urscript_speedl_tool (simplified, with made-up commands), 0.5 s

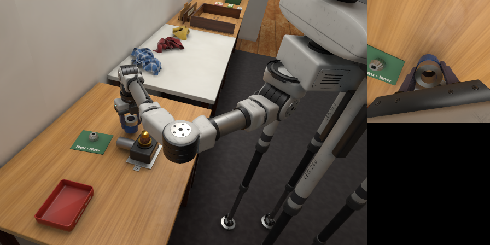R -149 664 785, 0 100 0, 84 0 54, 56. Base. Camera 718, 6 63 77, 99 -10 0

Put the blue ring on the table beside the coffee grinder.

speedl(in_tool([0.000, 0.000, 0.043, 0.00, 0.00, 0.03]), a=5)
rq_move(144)
set_base([0.000, 0.000, 0.000])
